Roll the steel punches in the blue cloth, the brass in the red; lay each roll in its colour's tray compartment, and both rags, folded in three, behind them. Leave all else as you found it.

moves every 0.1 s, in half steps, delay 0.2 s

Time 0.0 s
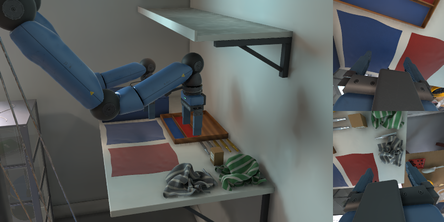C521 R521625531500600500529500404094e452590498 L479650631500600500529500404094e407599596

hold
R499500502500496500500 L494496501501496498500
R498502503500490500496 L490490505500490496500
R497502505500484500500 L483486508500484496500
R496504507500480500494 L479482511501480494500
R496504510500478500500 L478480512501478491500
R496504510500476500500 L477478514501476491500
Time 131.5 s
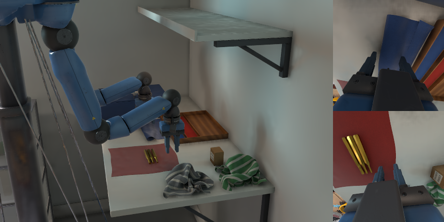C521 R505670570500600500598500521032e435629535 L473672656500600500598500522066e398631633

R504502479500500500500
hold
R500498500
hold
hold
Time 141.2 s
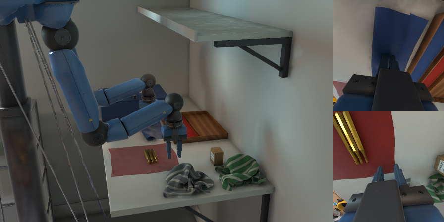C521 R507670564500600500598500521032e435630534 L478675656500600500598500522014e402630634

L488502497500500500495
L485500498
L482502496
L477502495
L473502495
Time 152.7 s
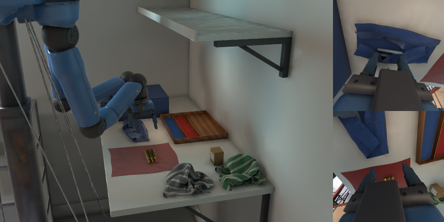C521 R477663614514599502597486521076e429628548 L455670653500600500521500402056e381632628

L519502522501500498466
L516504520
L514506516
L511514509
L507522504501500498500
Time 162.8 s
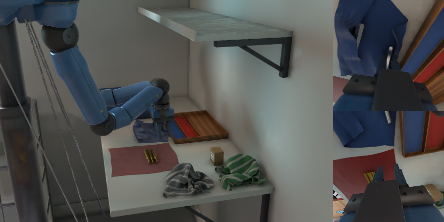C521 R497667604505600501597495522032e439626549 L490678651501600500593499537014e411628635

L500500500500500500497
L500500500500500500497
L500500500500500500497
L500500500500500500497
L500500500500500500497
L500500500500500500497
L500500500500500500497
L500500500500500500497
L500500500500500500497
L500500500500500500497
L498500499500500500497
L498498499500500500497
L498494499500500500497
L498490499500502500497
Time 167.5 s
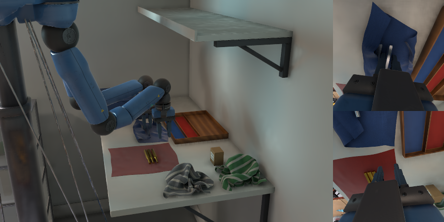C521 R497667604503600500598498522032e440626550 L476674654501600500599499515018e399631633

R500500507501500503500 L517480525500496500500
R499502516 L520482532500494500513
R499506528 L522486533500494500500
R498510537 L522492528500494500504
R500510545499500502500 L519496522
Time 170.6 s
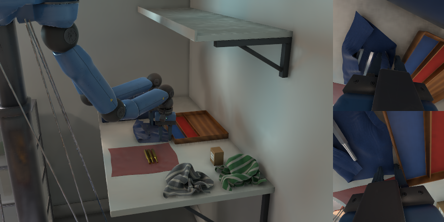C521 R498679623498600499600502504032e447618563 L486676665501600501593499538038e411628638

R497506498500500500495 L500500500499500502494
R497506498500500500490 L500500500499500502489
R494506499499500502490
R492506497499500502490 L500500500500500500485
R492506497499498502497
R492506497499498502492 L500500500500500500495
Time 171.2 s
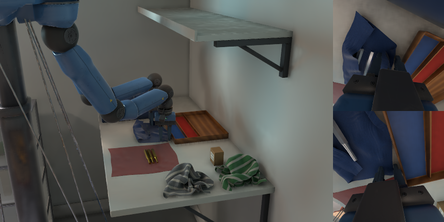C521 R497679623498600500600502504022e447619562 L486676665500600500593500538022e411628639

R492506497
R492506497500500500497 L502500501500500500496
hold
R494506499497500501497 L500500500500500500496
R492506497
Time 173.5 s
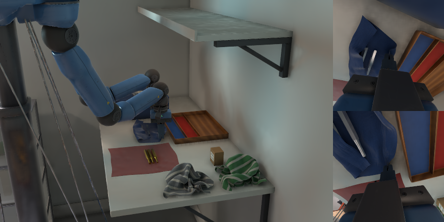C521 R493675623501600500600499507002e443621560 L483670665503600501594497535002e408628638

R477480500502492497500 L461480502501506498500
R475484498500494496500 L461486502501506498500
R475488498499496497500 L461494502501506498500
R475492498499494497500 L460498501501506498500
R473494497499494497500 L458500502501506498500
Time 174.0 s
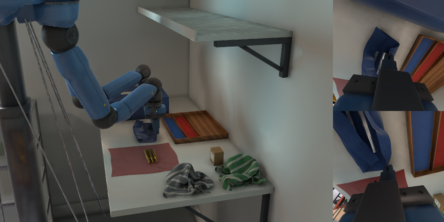C521 R485670623504600500599496514002e438623558 L472665666506600501596493529002e399631635

R472494499501494498500 L457500501501506498500
R471496498501496498500 L455500500501506498500
R472496496499496497500 L458500500501504498500
R474496496 L460500501501504498500
R474498496500496500500 L462500500
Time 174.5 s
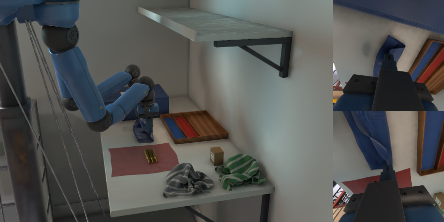C521 R479668622507600501598493518002e434625555 L462665666508600502597491524002e389632631

R475500498 L468502499500502500500
R475500498500498500500 L471504498500502500500
R476502497 L471506498
R476502497500498500500 L471506498500502500500
R478502498 L473506497
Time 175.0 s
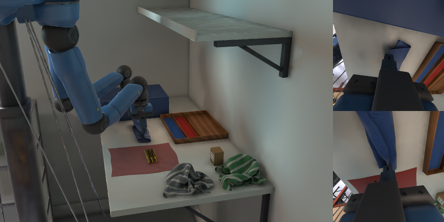C521 R471668621507600501598493520002e430627552 L452666666509600502597491522002e381632627

R480504497 L476508497
R483502497 L480508497
R488500497 L487504499
R494500499 L493502500
L497500501500502500500
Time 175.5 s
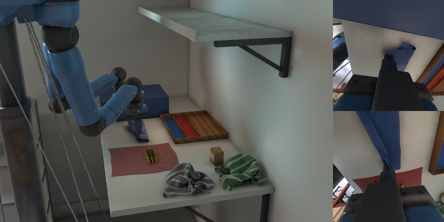C521 R467669621507600501598493521002e428628550 L447668665509600502597491522002e376631624

L500500500
hold
R500500500
hold
hold
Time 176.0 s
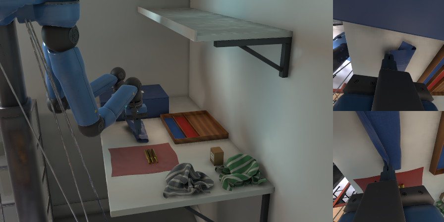C521 R467669621507600501598493521002e428628550 L446668665509600502597491521002e376631624

hold
hold
hold
hold
hold
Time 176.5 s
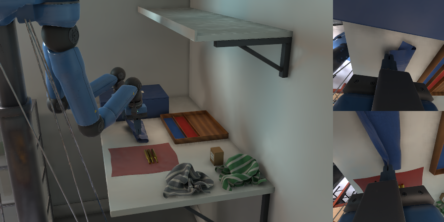C521 R467669621507600501598493521002e428628550 L446668665509600502597491521002e376631624

hold
hold
hold
hold
hold
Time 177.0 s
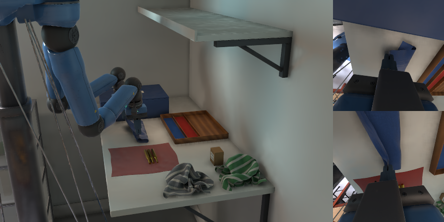C521 R467669621507600501598493521002e428628550 L446668665509600502597491521002e376631624

hold
hold
hold
hold
hold
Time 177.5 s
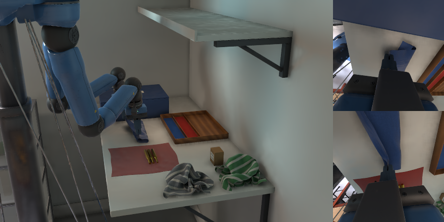C521 R467669621507600501598493521002e428628550 L446668665509600502597491521002e376631624

hold
hold
hold
hold
hold
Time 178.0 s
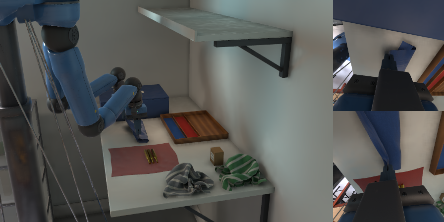C521 R467669621507600501598493521002e428628550 L446668665509600502597491521002e376631624

hold
hold
hold
hold
hold
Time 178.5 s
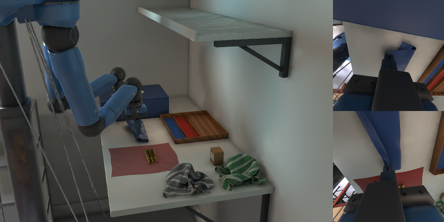C521 R467669621507600501598493521002e428628550 L446668665509600502597491521002e376631624

hold
hold
hold
hold
hold
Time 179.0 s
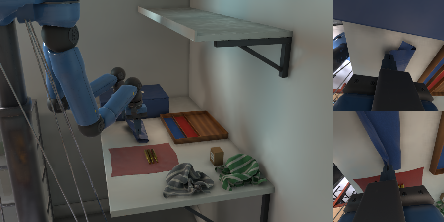C521 R467669621507600501598493521002e428628550 L446668665509600502597491521002e376631624

hold
hold
hold
hold
hold
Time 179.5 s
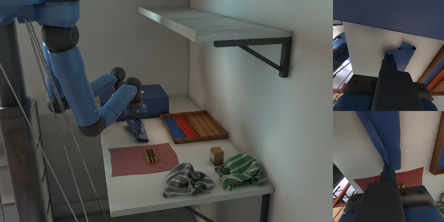C521 R467669621507600501598493521002e428628550 L446668665509600502597491521002e376631624

hold
hold
hold
R493502500501500498500 L493504500
R485504498 L485508498
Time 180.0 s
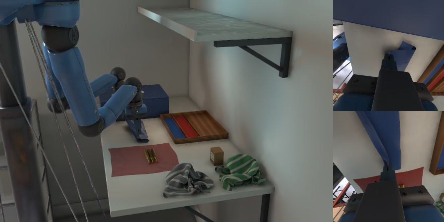C521 R467669621507600501598493521002e428628550 L446668665509600502597491521002e376631624

R482506496500500496500 L480508497
R479506496501500494500 L478510498
R479508496501500494500 L478512498
R480510494500500496500 L479512496
R482510496500500496500 L480514497
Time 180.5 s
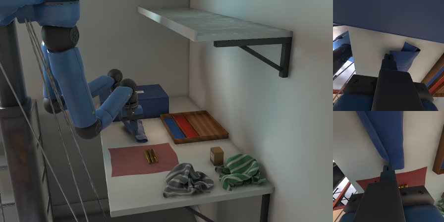C521 R461671620511599502597489521002e425629547 L441671665509600501597491521002e371630620

R483510497 L484514499
R485514498502498497500 L484514499502500501500
R485514498502500497500 L485514498
R486514496500500496500 L487514499499500502500
R488514497 L487514499
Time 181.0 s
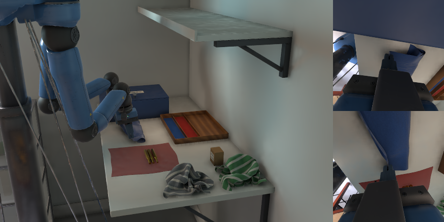C521 R457674619514599503597485521002e422630543 L437675664509600502597491521002e367629617

R490512496499500497500 L489512498501500503500
R494508499 L493508500
R496504500501500498500 L496504500
hold
hold
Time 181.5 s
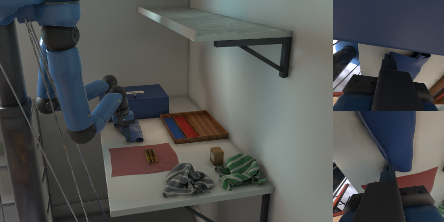C521 R455677618517598503596483521002e421631541 L434677664508600502597492521002e366629615

hold
R498500499499500502505 L497502501499500502510
R496500500499500502508 L497502501498500503509
R496500500500500504500 L496502500499500506500
R494500499500500504514 L496500500499500506514
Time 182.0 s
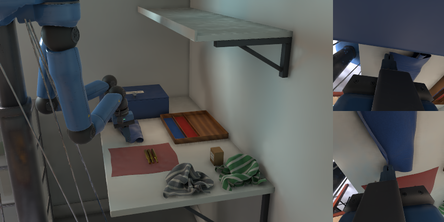C521 R454677618516599503596484521002e421631541 L434677664506600501598494521002e367629616

L498500499500500504500
R496498500499500502505 L498500499500500504507
R498496499 L498498499
R500494500500500500504 L500494500
R501488498 L500488500500502500500
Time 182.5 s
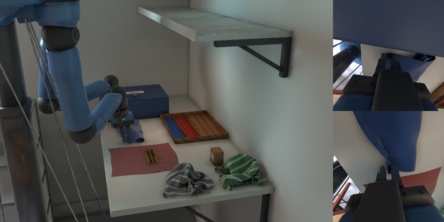C521 R453677618514599502597486521018e421631541 L433677664502600501598498521018e368629617

R501482494499500502504 L503482499500506500504
R504476490 L506474499500512500500
R506472490501500503504 L507470497500516500500
R507474488 L508474495500518500500
R508482486499500502508 L509482496500520500503
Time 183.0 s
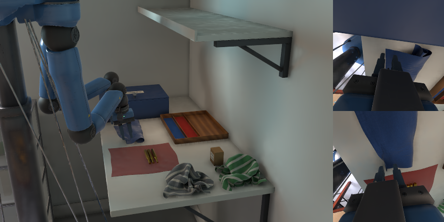C521 R454671616512599503597487521030e421631541 L434671663502600501599497512022e369630618

R511492486499500502500 L512490496500524500500
R516498486498500503508 L511496493500526500500
R523500486500500504500 L514500490500528500500
R529500488500500504508 L518502490502532501500
R534500488499500506500 L519500488502536501500
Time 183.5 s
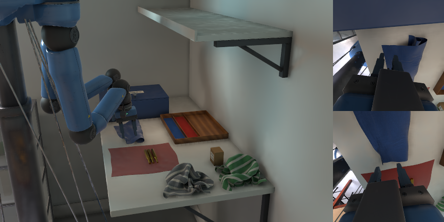C521 R458669613510600502597490521046e422631540 L437669662503600500599497490025e370630620

R537500490499500506507 L520500487500538500503
R536500492499500506500 L518502486500538500500
R534500491499500506506 L518500486500536500504
R531500491 L521500485500536500500
R528500494498500503507 L521500485500536500500
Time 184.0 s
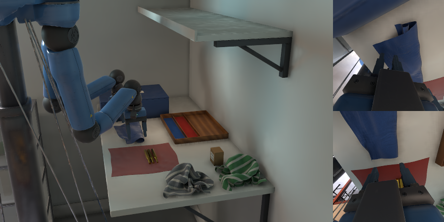C521 R468669610504600501598496522067e426630543 L443670658502600501590498456029e372631623

R526500493498500503500 L520500484502536501500
R523500493500500504506 L520500484502538501500
R517500496 L521500485500538500500
R511500497 L520500487499536502503
R506500499 L518500486499536502500
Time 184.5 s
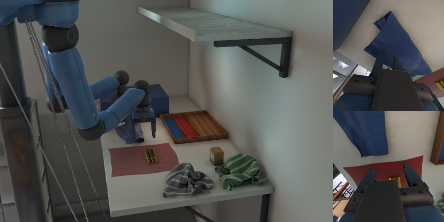C521 R474669608500600500598500522080e429629545 L449670654502600501569499428029e375631626

L520500484500536500504
L520500484500536500500
L520502484500536500500
L517502485500534500500
L515500488500528500503
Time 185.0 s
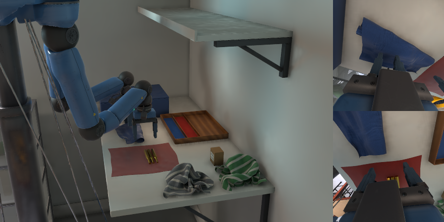C521 R475670608500600500598500522080e429629545 L455670649501600500537500407033e379632628

L513498491500522500500
L510500492500518500500
L505500496500510500500
hold
hold
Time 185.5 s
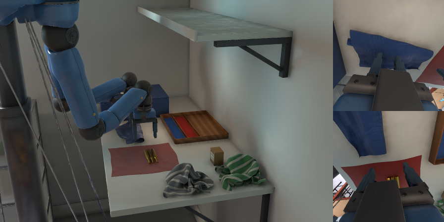C521 R475670608500600500598500522080e429629545 L457670647501600500521500402036e381632629

L503506499
L503512499
L503516499
L502516501
L502514501
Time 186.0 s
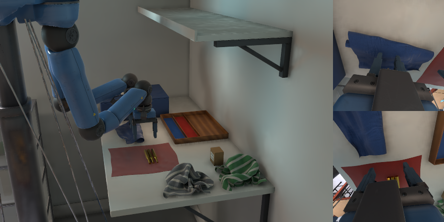C521 R475670608500600500598500522080e429629545 L458673647501600500522500402036e381632629

L502510501
L502508501
L502506501
L504504500
L507502500
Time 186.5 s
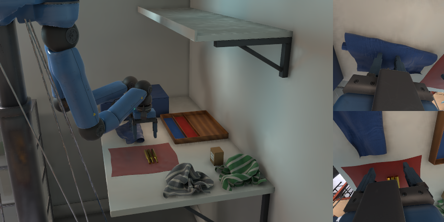C521 R475670608500600500598500522080e429629545 L458675648501600500522500402036e381632629

L512502503
L517502503
L521502504
L523502505
L525502506
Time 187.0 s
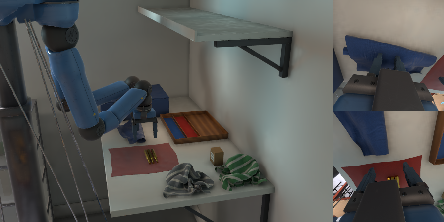C521 R475670608500600500598500522080e429629545 L462675648501600500522500402036e385632629

L523502505
L520502506
L514502504
L508502503
hold
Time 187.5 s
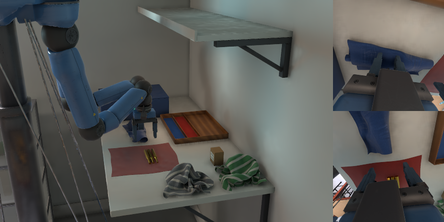C521 R475670608500600500598500522080e429629545 L468675649501600500521500402036e391632631

hold
hold
hold
L506502501
L514502504
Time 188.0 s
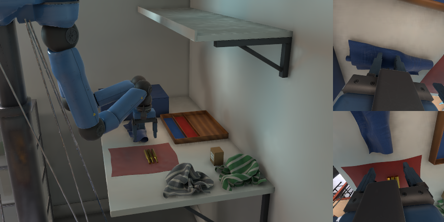C521 R475670608500600500598500522080e429629545 L468675650501600500521500402036e391632631

L523502505
L526502507
L526502507
L525502506
L521504504
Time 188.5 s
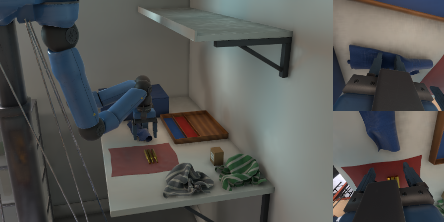C521 R475670608500600500598500522080e429629545 L474675651501600500522500402036e397631632

L517502503
hold
hold
L500502500
hold
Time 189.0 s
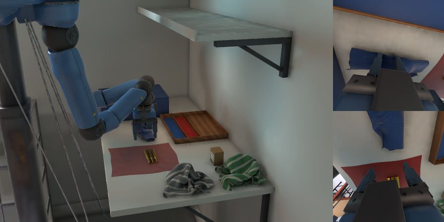C521 R475670608500600500598500522080e429629545 L477675652501600500522500402036e400631633

hold
R504500500 L499494502
R511500502499500502503 L499484502500500500504
R512498503 L497478501
R514498504 L494478501500500500506
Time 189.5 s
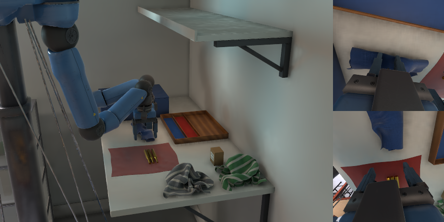C521 R476670608500600500598500522080e430629545 L477674652501600500522500402036e400631633

R517498503 L490484501
R517498503 L484488499
R517500503 L479494499500500500503
R517500503500500500503 L477498500500500500506
R520498503 L475502498
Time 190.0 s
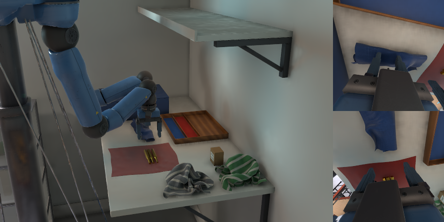C521 R480669609500600499598501522083e433628548 L474670652501600500521500402045e398631633

R520498503 L475504498
R517500503 L484508499
R516498505 L491512499
R516498505 L496516500
R512500503501500498504 L500518500
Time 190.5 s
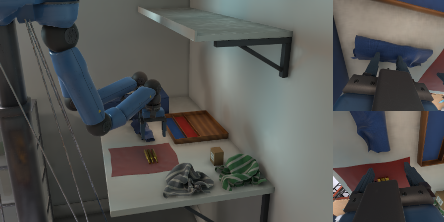C521 R486669610499600500598501522086e436626550 L469672651501600500521500402048e393632632

R511500502 L500516500
R509500501 L502514501
L506508501
L511504502
L515504502
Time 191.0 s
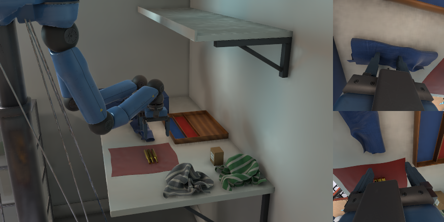C521 R488669611500600500598500522090e437626551 L469675652501600501522500402048e393631631

L517502503
L521502504
L523502505
L525504506
R500498500 L527502505
